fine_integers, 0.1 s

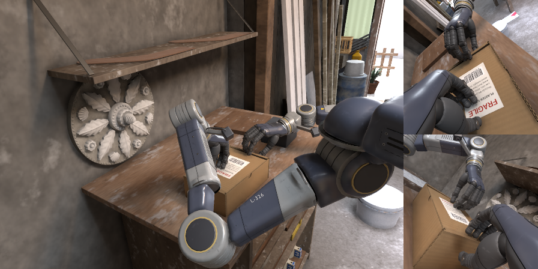R 490 152 75, 1 64 -77, 0 77 64, 32, tips 15 23 125, 21 70 125, 3 71 125, -12 70 121, -28 72 109. L 444 306 94, 1 -1 -100, -53 85 -2, 22, tips 13 -25 125, 21 -62 125, 4 -62 126, -13 -62 122, -27 -64 109. Base. Camera -240 627 559, 84 -33 -42, -39 -92 -6
49007,15228,7512,98,29489,10658,3237,1482,2343,12483,2106,7012,12523,335,7149,12472,-1227,7012,12140,-2769,7228,10898,44412,30599,9442,-8626,30099,-268,2154,1262,-2517,12509,2104,-6163,12547,402,-6179,12566,-1283,-6175,12191,-2742,-6387,10919,0,0,0

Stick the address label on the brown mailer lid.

48905,15497,6888,11,29621,10521,3172,1497,2334,12483,2104,7002,12520,366,7025,12553,-1224,7018,12137,-2763,7200,10897,45555,28400,8598,-8606,30171,-306,2554,1236,-2153,12577,2109,-6113,12545,404,-6267,12607,-1285,-6171,12193,-2735,-6377,10917,2,-4,1
